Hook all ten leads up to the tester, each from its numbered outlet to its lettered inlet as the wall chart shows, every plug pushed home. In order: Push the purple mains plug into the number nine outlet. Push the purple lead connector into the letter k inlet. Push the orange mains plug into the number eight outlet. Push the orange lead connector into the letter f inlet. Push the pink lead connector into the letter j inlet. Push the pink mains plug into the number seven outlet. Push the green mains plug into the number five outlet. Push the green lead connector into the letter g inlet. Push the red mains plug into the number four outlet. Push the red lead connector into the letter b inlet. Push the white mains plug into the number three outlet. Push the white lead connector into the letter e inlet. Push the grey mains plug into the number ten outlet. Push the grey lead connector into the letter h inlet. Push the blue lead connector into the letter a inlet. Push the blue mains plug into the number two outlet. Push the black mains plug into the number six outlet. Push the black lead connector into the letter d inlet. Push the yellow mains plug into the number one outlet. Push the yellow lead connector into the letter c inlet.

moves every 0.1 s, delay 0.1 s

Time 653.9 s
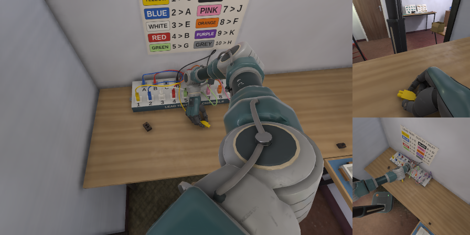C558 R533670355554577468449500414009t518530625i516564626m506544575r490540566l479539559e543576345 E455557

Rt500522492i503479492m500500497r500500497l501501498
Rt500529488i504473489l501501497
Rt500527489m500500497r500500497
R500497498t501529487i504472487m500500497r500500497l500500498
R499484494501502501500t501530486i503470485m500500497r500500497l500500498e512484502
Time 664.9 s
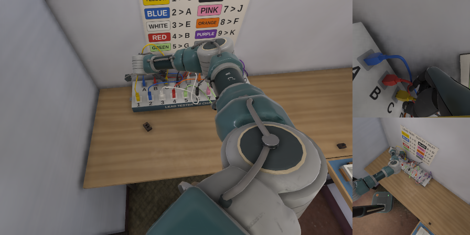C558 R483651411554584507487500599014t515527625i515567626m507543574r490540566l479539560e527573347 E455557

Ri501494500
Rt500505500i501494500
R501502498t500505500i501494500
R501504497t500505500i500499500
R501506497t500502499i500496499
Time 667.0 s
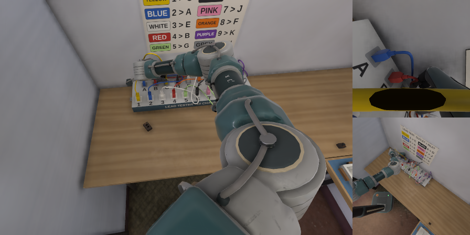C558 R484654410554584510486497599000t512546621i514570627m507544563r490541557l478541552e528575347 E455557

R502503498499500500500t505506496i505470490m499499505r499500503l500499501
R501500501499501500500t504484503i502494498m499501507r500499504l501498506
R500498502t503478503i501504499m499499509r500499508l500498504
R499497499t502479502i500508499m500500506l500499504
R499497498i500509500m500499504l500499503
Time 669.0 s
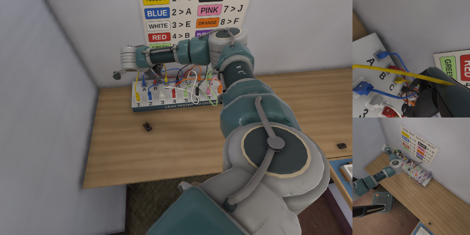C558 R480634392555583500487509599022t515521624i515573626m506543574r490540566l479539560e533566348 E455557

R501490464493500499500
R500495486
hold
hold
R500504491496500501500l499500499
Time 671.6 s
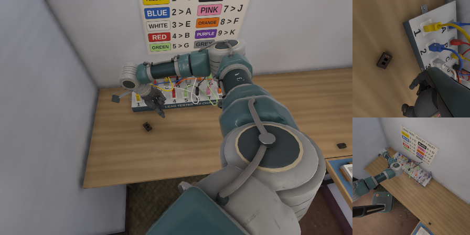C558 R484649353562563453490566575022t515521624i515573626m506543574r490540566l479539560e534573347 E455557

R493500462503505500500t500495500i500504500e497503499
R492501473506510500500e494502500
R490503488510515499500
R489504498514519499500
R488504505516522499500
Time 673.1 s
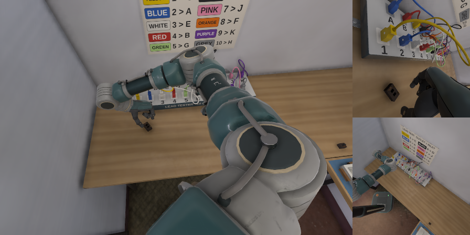C558 R466656347522593471569507572029t515516624i515578626m506543574r490540566l479539560e514577344 E455557

Re493497500
hold
R500499499
R500501499500500500500
R500507499
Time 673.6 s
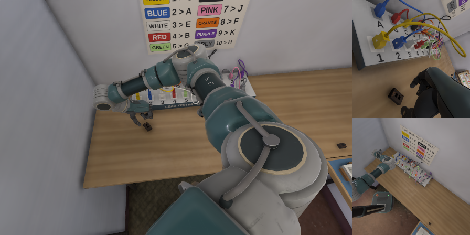C558 R464657349519595476577501563029t515516624i515578626m506543574r490540566l479539560e510576344 E455557

R501515498
R502519498
R503520498501500500500
R502519498
R502518498
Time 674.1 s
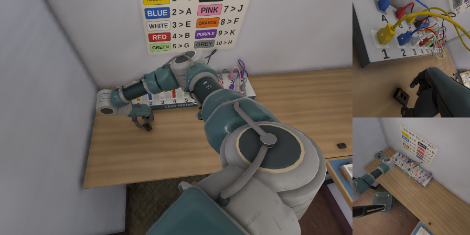C558 R465664349519595477577500563029t515516624i515578626m506543574r490540566l479539560e510580342 E455557

R501511499
R501504499
hold
hold
Rt500506500i500495500
hold
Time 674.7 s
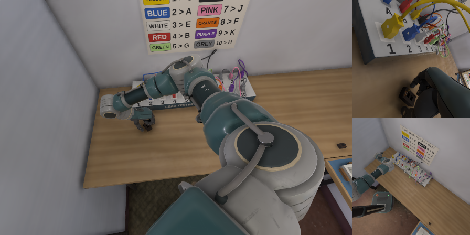C558 R465669349519596477577500563029t515516624i515578626m506543574r490540566l479539560e509583341 E455557

Ri500494500
Rt500504500i500494500
Rt500503500i500494500
Rt500503500i500494500
Rt500503500i500494500
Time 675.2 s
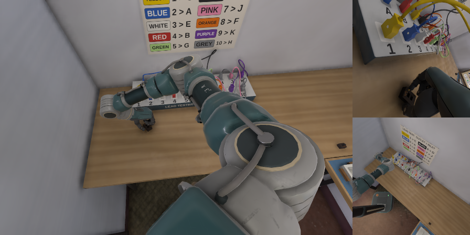C558 R465669349519596477577500563018t515523624i515569626m506543574r490540566l479539560e509583341 E455557

Rt500504500i500494500
Ri500494500
Rt499500500i500497499
Rt500505499i501493498m500500499r500500499l500500499
Rt501511497i502488496m500500497r500500497l500500497
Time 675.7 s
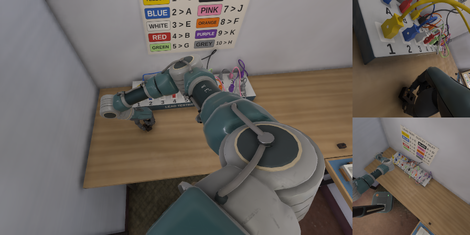C558 R465669349519596477577500563013t515525625i515564626m506543574r490540566l479539560e509583341 E455557

Rt502516496i502486496
Rm500500497r500500497l501500497
Ri502486495m500500497r500500497l501500497
Rm500500497
Rm500500497r500500497l500500498
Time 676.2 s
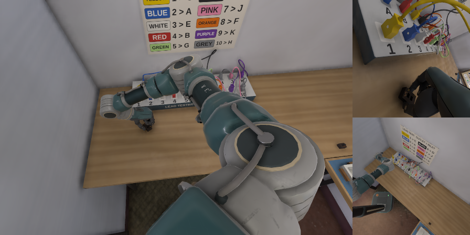C558 R465669349519596477577500563011t515526624i515562626m506544570r491540562l479539556e509583341 E455557

Rm500500497r499500497l500500498
hold
Rt501515496i502487496m500500497r500501497l500501498
hold
Rm500500497
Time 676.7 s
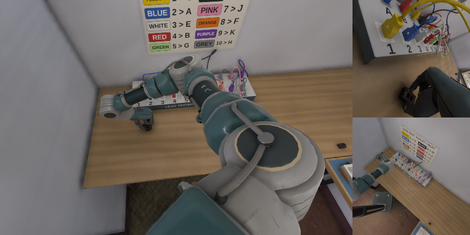C558 R465669349519596477577500563012t515526624i515562625m506544566r490540558l479540553e509583341 E455557

Rm500501498r499501499l500501499
hold
hold
R500489498500501500500m500501499r500502499l500501499
R499480498500504500500
R498479498501510500500
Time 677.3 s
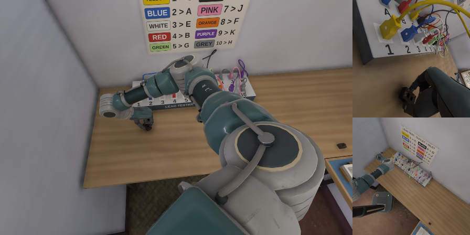C558 R465666348518596477578500562012t515526624i515562625m507545563r490542556l478542551e509582342 E455557

R498487497500516499500
R497494496500520499500e494501498
R496498495500522500500e495504497
R496502496500520500500e494504497
R498505496500516500500
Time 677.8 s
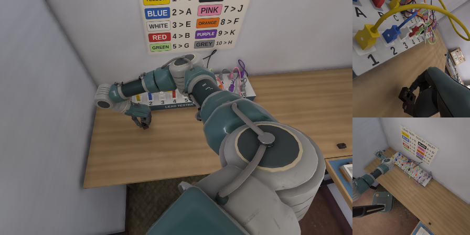C558 R463662347510596473594500535012t515526624i515562625m507546562r490543556l478542551e509581342 E455557

R499509497500510500500
R500511498
R500513499
R499513499
R500509498
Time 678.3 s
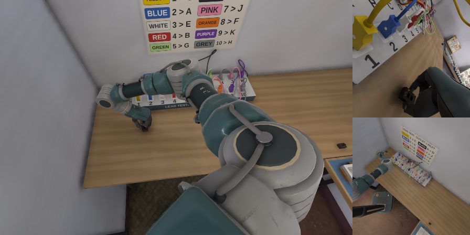C558 R463668347507596471597500524012t515526624i515562625m507546562r490543556l478542551e507584340 E455557

hold
hold
R500499499t502511497i502489497
Rt500504499i500496499
Rt500499500i500501500
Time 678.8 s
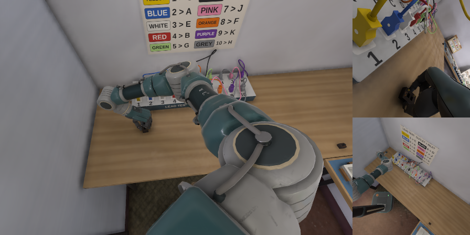C558 R463669346507596471597500524012t515526624i515562626m507546562r490543556l478542551e506586339 E455557

Rt500499500i500501500
Rt500498500i500502500
Rt500498500i500502500
Rt500494500i500507500m500500502r500499501l500499501
Rt500489500i500513500m500498506r500499502
R500499499500501500500t500492500m500499506r500498506l501498505
Rt500496500m500500506r500499504l501499503
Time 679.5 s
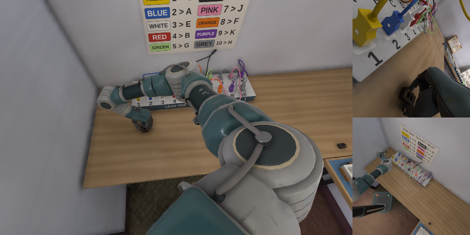C558 R463669346507596472597500524023t515519624i515571626m507545565r490542557l478541551e506586339 E455557

Rm500500506l501498506
Rr500498503l500499504
Rm500499504r500498503l500499504
Rr500499503
Rr500500502
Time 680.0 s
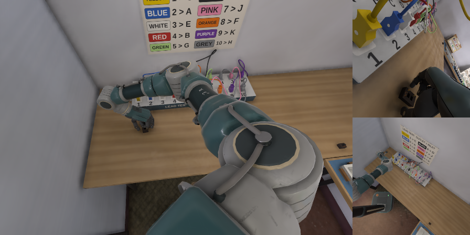C558 R463669347507596471597500523030t515515624i515578626m507544573r490539563l478539558e506586339 E455557

hold
R500498499r500501501
R500488499r500501501
R501477499r500501501
R501471499
R501472498e506482508
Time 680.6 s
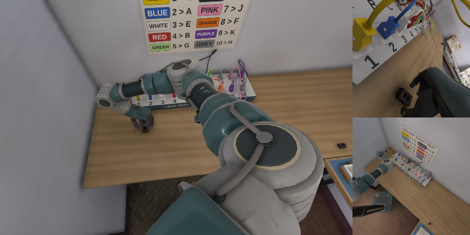C558 R463665347507596471597500523030t515515624i515578626m507543574r490540565l478539559e507584340 E455557

R500471498e503477509
R500473499500500500500e502478508
R500483499e500485505
hold
R501499498
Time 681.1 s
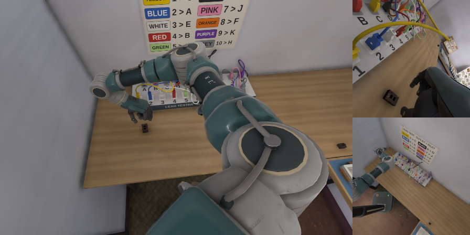C558 R463652347506596472597500523030t515515624i515578626m507543574r490540566l478539559e509574344 E455557

hold
hold
R512493479t500499500i500501499e511489505
R525488461500498500500e521478509
R535488459501494501500i500501500e529479509
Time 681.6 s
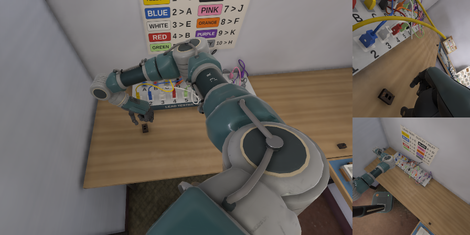C558 R466650341507596471597500523031t515515624i515578625m507543574r490540566l478539559e511572345 E455557

R539493468502490502500e531488506
R543498482503484502500
R545501492504479502500
R547504499505475503500
R547505500506474503500
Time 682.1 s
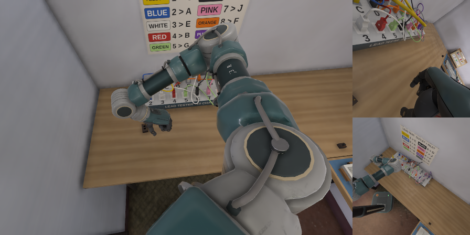C558 R487648332509597479588502548032t515515624i515579625m507543574r490540566l478539559e528565349 E455557

R548505501506474503500
R548504501506475503500
R548505501506475504500
R547505501506474504500
R547505501506474504500e571491467
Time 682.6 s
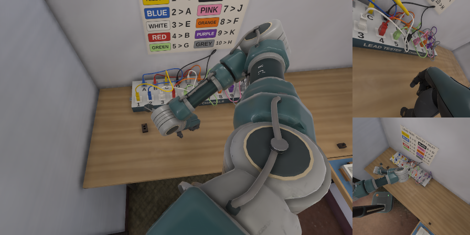C558 R512651334509599493556501583032t515515624i515579625m507543574r490540566l478539559e554561345 E455557

R547505501506475504500e572487458
R548504503507475504500
R547504504507474504500
R547504503507474504500e544462453
R545504502506476503500e531463461
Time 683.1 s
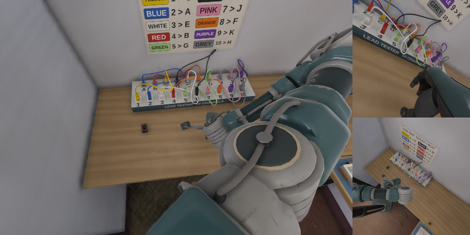C558 R536654337503600505514494599032t515515624i515579625m507543574r490540566l478539559e587553325 E455557

R530502501504484502500e516474477
R511501501
hold
hold
hold
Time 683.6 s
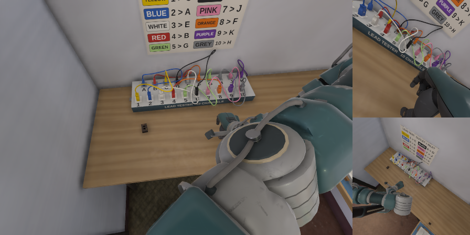C558 R546655338499600510495490599032t515515624i515579625m507543574r490540566l478539559e595543315 E455557

hold
hold
R499500500
hold
hold
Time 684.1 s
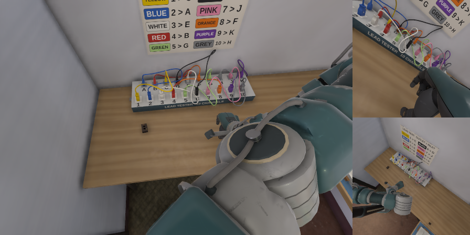C558 R546655338499599510495490599032t515515624i515579625m507543574r490540566l478539559e595543316 E455557

hold
hold
